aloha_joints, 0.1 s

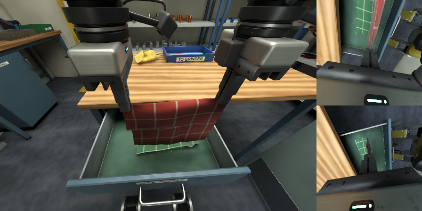R joints 133 48 -98 122 -53 96 -18, 304 -161 965, -1 0 -100, -100 -2 1, 2. L joints 135 27 -98 116 131 -86 -5, 291 58 965, 0 1 -100, -100 -2 0, 2. Torso joints 237. Base. Head -3 43. Camera 123 -4 1116, 73 -4 -68, -5 -100 0
[2.353, 0.479, -1.713, 2.023, 2.293, -1.502, -0.091, 0.02, 2.314, 0.842, -1.709, 2.126, -0.925, 1.669, -0.308, 0.02, 0.237, 0.000, 0.000, 0.000, -0.050, 0.751]

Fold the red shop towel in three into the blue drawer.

[2.333, 0.480, -1.725, 2.048, 2.268, -1.476, -0.078, 0.00, 2.293, 0.848, -1.720, 2.147, -0.950, 1.647, -0.302, 0.00, 0.237, 0.000, 0.000, 0.000, -0.047, 0.751]
